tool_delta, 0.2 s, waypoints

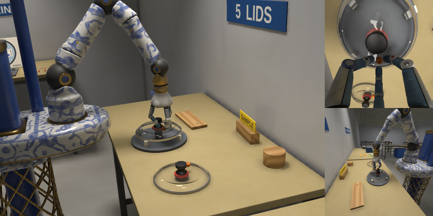R -33 575 1410, 0 100 0, 100 0 -9, 26, tips 0 -21 147, 18 11 147, -18 11 146. Base. Camera 667, -2 33 94, 100 7 0

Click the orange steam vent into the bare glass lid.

R500500512500500500501t500500500i500500500m500501500 B500500500
